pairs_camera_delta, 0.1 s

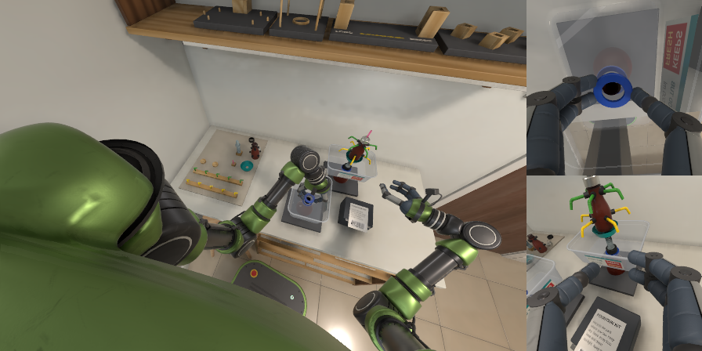R 467 40 648, -19 -58 79, 98 -7 18, 32, tips 0 -25 145, 12 24 147, -12 24 147. L 197 93 737, 1 53 85, 87 41 -26, 37, tips 0 27 145, 12 -27 147, -12 -27 147. Base. Camera 800, 0 -55 -83

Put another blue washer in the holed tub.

R: position x=+0 y=+0 z=+0 rotation rx=+0.0 ry=+0.1 rz=-0.1 grip=+1 thumb thumb_x=+0 thumb_y=+0 thumb_z=+0 index index_x=+0 index_y=+0 index_z=+0 middle middle_x=+0 middle_y=+0 middle_z=+0 | L: position x=-1 y=-1 z=+1 rotation rx=+0.0 ry=+0.0 rz=-0.1 grip=-15 thumb thumb_x=+0 thumb_y=-11 thumb_z=-3 index index_x=+0 index_y=+11 index_z=-3 middle middle_x=+0 middle_y=+10 middle_z=-2 | base forward=+0 left=+0 turn_left=+0.0
